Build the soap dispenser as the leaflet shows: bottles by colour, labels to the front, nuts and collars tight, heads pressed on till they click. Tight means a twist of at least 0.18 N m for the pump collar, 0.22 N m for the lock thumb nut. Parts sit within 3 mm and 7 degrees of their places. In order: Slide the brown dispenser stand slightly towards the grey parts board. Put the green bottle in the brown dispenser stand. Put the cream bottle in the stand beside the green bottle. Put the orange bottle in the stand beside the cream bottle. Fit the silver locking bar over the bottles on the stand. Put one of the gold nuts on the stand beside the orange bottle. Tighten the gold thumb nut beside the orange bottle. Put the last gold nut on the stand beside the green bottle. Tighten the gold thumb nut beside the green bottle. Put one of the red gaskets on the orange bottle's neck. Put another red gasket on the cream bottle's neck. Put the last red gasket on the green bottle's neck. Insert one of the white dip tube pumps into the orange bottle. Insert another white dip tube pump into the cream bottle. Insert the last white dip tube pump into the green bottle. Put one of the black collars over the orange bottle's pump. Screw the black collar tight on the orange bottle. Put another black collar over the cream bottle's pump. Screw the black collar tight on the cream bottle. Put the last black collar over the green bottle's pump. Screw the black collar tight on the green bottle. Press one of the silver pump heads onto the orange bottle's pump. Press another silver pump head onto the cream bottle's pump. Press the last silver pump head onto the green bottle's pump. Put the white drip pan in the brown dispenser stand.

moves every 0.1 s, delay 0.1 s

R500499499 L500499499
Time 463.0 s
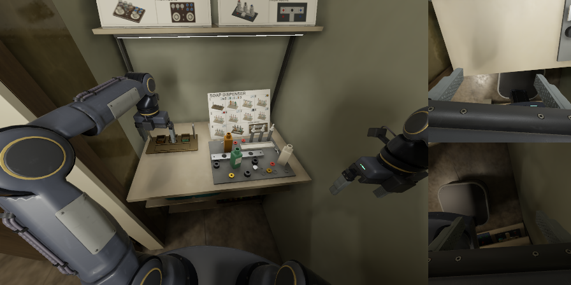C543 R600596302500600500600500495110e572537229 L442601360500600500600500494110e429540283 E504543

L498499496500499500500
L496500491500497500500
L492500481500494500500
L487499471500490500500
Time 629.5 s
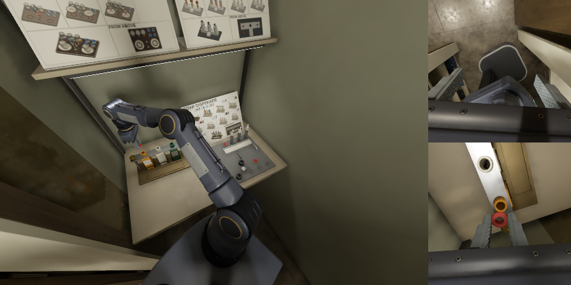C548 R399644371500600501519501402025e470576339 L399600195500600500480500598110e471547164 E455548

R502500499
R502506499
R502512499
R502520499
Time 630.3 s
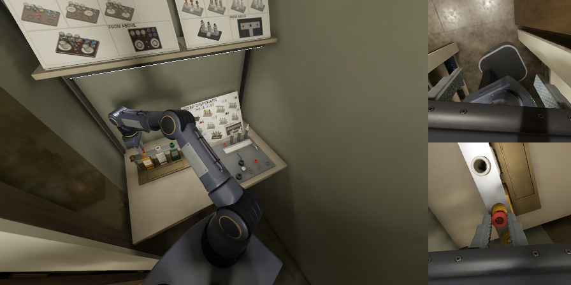C548 R400655371500600501519500402025e470578340 L399600195500600500480500598110e471547164 E455548

R501505500
R501505500
R501504500
hold
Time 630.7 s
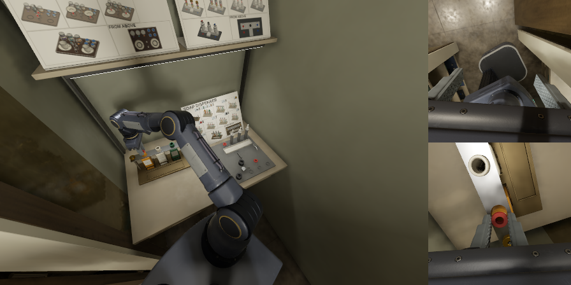C548 R400657371500600501519500402025e470579340 L399600195500600500480500598110e471547164 E455548

hold
R501500500500500500515
R501500500500500500512
hold
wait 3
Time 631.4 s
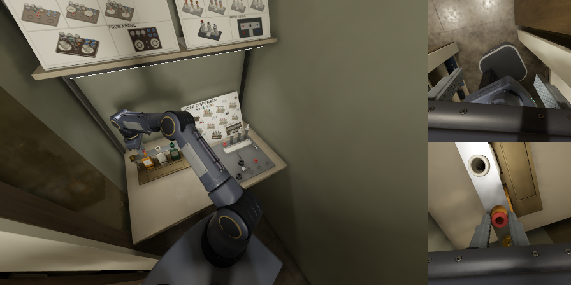C548 R400657371500600501519500402037e470579340 L399600195500600500480500598110e471547164 E455548

R501498499
R501493499
R503489499
R511488499500499500500
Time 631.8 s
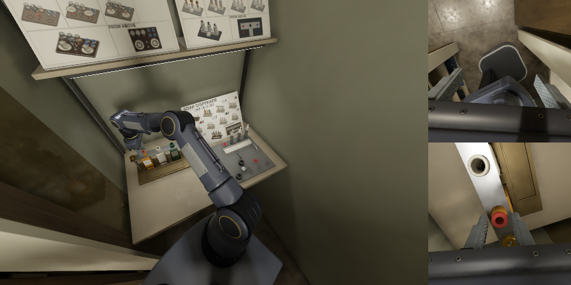C548 R400657370501600501519500402037e470579340 L399600195500600500480500598110e471547164 E455548

R522491498500498500510
R539496497500496500500
R553500496499494500500
R563504496499493500500e551471507
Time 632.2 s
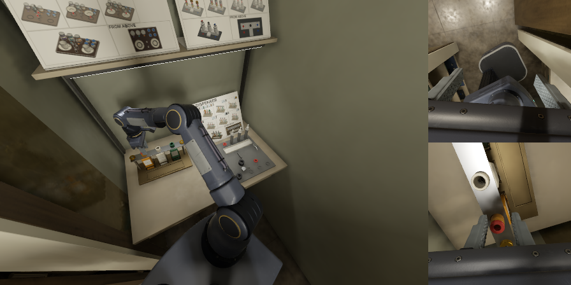C548 R411653370500600501523501403037e482568342 L399600195500600500480500598110e471547164 E455548

R566506495500492500500
R568507495500492500500
R569508494500492500500
R568509495499492500500
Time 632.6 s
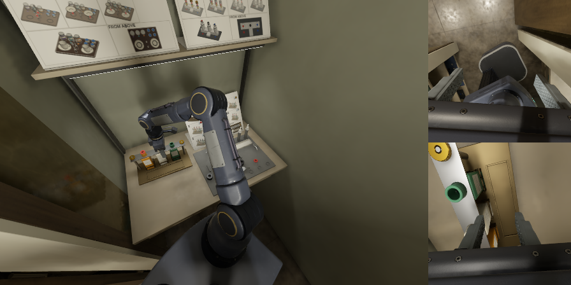C548 R434656369500600501532501405047e498559343 L399600195500600500480500598110e471547164 E455548

R569509496499492499500
R569509498499492500500e544487491
R569509499500492500500e543489489
R568509500500492500500
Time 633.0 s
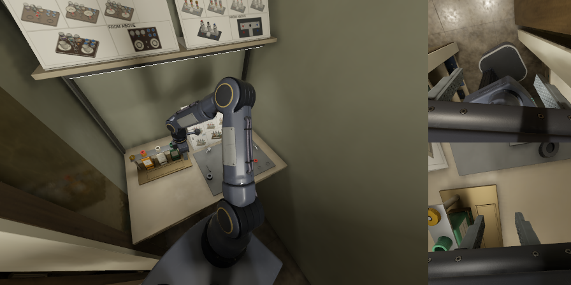C548 R462660368500600500543500410047e516552339 L399600195500600500480500598110e470547164 E455548

R568509501500492499500
R567509503500492500500
R567509504500492500500
R567509506500492500500
